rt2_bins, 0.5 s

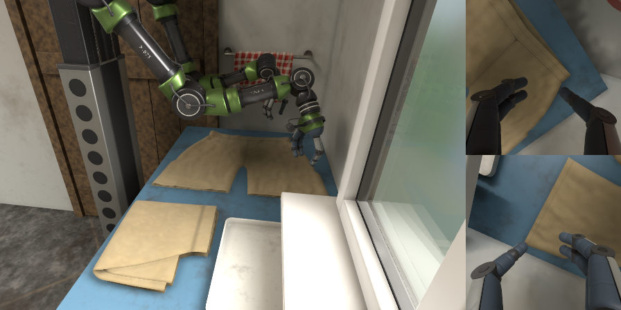R 670 -167 156, 0 0 -100, -58 82 0, 49, tips 0 -34 146, 12 33 147, -12 33 147. L 565 213 158, 1 10 -99, 70 71 7, 50, tips 0 34 145, 12 -33 147, -12 -33 147. Base. Camera 546 -990 597, -12 87 -48, 99 15 2

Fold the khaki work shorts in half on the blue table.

0 128 128 105 128 128 128 154 128 128 128 128 128 128 128 128 128 128 128 106 128 128 128 154 128 128 128 128 128 128 128 128 128 128 128 128
